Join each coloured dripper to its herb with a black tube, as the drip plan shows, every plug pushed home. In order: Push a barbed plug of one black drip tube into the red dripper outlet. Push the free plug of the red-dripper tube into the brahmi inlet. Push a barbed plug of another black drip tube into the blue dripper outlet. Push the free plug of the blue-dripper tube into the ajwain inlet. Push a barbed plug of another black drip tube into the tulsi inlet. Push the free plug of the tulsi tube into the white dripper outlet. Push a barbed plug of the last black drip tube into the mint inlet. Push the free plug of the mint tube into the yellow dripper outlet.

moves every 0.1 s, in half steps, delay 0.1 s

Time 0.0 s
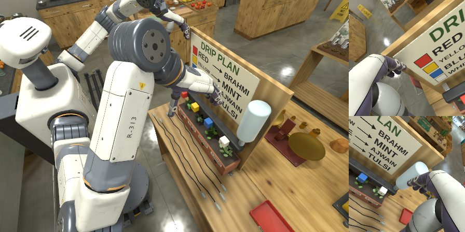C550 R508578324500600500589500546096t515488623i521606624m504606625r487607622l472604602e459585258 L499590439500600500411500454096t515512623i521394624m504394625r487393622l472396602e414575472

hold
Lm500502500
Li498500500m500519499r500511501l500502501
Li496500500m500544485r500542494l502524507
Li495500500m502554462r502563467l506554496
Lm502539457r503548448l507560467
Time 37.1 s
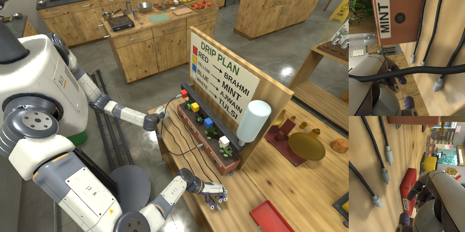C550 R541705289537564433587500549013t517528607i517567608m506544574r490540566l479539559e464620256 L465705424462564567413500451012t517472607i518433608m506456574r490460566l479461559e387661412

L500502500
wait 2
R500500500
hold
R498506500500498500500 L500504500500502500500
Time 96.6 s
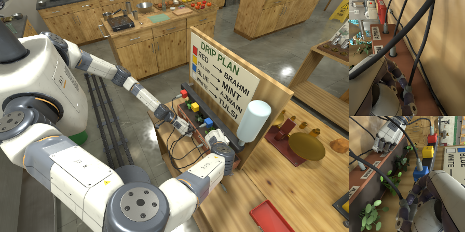C550 R543660341555577532450500587002t521534607i518558609m507545562r490544556l478542551e481578259 L514709393566568532457500590002t519466607i518442609m507455563r490457556l478458551e415641446

Rt501494501i499506500 Lt501505500i500494499
Rt499491501i499510499m500499505r500498503l500499504 Lt500508501i499491499m500501505r500502503l500501504
Rt497496499i499506499m500499506r500496504l500499503 Lt499504499i499494499m500502507r500503504l500501503
Rt497500499i500502499m500500506r500499504l501498505 Lt498501499i499498500m500502507r500500505l501502505
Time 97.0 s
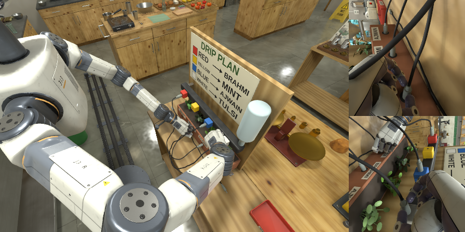C550 R542660341555577532450500587012t521528608i518564609m507544564r490543557l478541552e481578259 L514710393566568532457500590011t519472608i518436608m507456564r490458557l478459552e415641446

R500498500t498502499m500500506r500499503l500500503 Lm500500506r500500503l500500503
R496492498m500500505l500500503 L496494498t499499500m500499504l500499503
R492486497m500500504r500500502l500500503 L492484497m500499503r500500502l500500502
R485474491t499500500r500500502l500500502 L483472493r500500502
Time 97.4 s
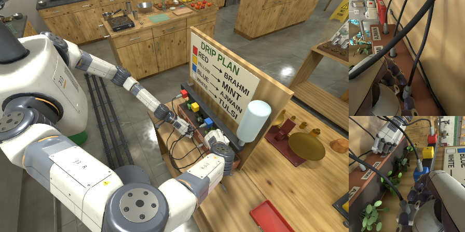C550 R542660341555577532450500587013t518528607i517566608m507544572r490541561l478540556e481577258 L514709393566568532457500590013t517473607i517434608m507457573r490459562l478460556e414641446

R479464485500502498500r500500502 L473462488r500500502
R474462474502508496500r500500502l501500501e464482452 L455464483500494500500r500500502l501500501
R469470462503514492500r500500502 L436472477502488498500e455522509
R466482446505522488500r500500502l501499501 L414482472504480496500r500500502e433542495
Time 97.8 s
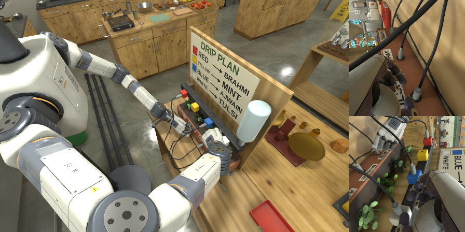C550 R539654338557576531452500588013t517528607i517566608m507544574r490541564l478540559e477573253 L509703391566568533456500590012t517472607i517434608m507457574r490459564l478460558e412640450

R463492434507528483500 L400488471504474494500r500501501l500501501e421552484
R463504429507534483500 L399492489504470494500r500501501
R465514430505536486500 L405492513504468496500
R471536438503538490500 L417492546502466498500
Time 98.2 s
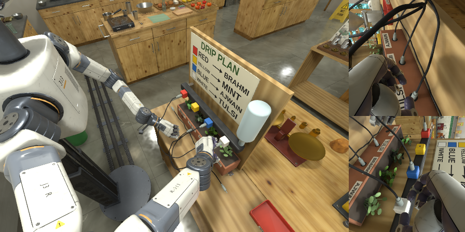C550 R532652325569569522469500595013t517528607i517566608m507544574r490540566l479539560e463574239 L491700387562566544442500582012t517472607i517434608m507457574r490460566l478461559e397649448

R480554443502538494500 L425492570502466500500
R484570447500538496500 L434492585502464500500
R488576449500538498500 L436490587502464500500e436492529
R491578453500538500500 L436490587502466500500e440486530
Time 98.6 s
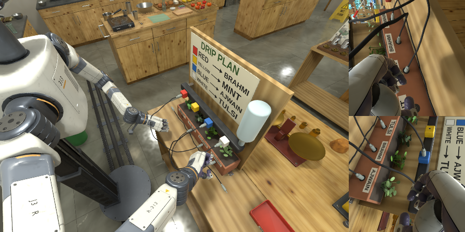C550 R528661313576565504495500600013t517528607i517566608m507544574r490540566l479539560e454582232 L475698400550565557425500566012t517472607i517434608m507457574r490460566l478461560e381651451

R495578456502538502500 L436490589500466500500e442484530
R504568472505536508500 L444492584498464500500e448486526
R513558485507536512500 L460494579494464500500
R524546500511534517500 L487500565488466501500
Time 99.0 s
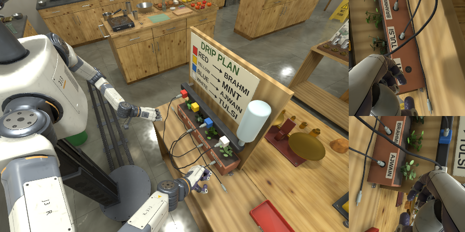C550 R527676304574566486520499598013t517528607i517566608m507544574r490540566l479539560e456587234 L462696417536565567412501547012t517472607i517434608m507457574r490460566l478461560e370648458

R533540508513532519500 L514508553482468501500
R539536513516530521500 L533512544476470502500
R537536513516530521500 L543512539474470500500
R537534513516532521500 L547512537472470500500
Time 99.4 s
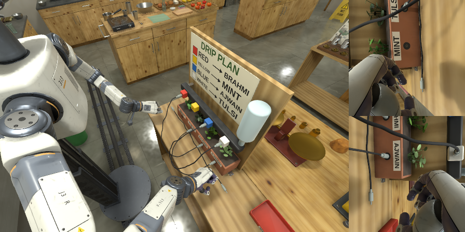C550 R532684304561576477542494591013t517528607i517566608m507544574r490540566l479539560e464592240 L462697428520573565403504526012t517472607i517434608m507457574r490460566l478461560e368648458

R535534513516532521500 L545514537472470500500
R537534513516530521500 L545514537472470500500
R535534512516530521500 L545514537472470500500e532502494
R537534511515530519500 L547512537472470500500
